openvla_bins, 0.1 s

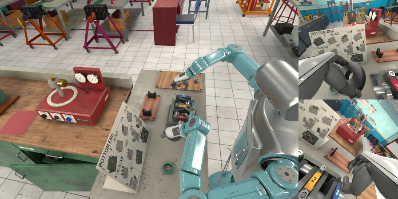R 190 -60 1097, 8 71 70, -93 -19 30, 13, tips 17 27 107, 17 66 108, 6 44 74. L 128 167 889, 17 25 95, 96 -26 -11, 82, tips 14 0 125, 23 -97 127, 6 -96 125. Base. Camera 938, -7 -71 -70

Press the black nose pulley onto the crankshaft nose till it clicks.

128 128 128 128 128 128 34 128 128 128 128 128 128 128 128 128 131 124 129 149 129 112 178 128 128 128 128 128 128 128 128 128 128 128 128
